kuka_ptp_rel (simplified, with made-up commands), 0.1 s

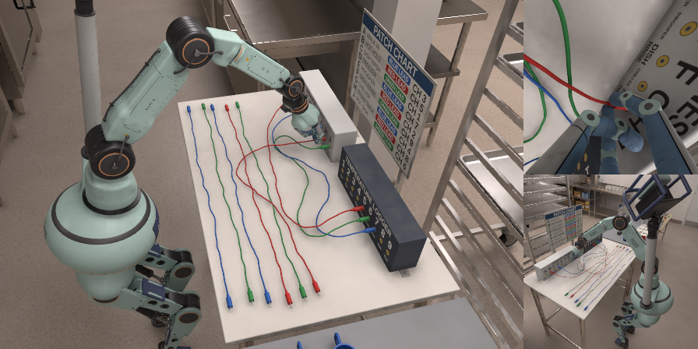R joints -10 27 94 -13 25 20, 602 94 56, 42 0 -91, 91 0 42, 15, tips 0 28 100, 10 1 145, -9 0 146. Torso joints 222. Base. Camera 132 -1050 1037, 18 71 -68, 97 -24 0

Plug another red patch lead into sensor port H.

PTP_REL {A1 -0.01, A2 0.14, A3 -0.26, A4 0.07, A5 0.14, A6 -0.07}
GRIP(23.0)
SET_index({index_x -1.3, index_y 1.9, index_z 0.9})
SET_middle({middle_x 0.2, middle_y 1.7, middle_z 0.3})
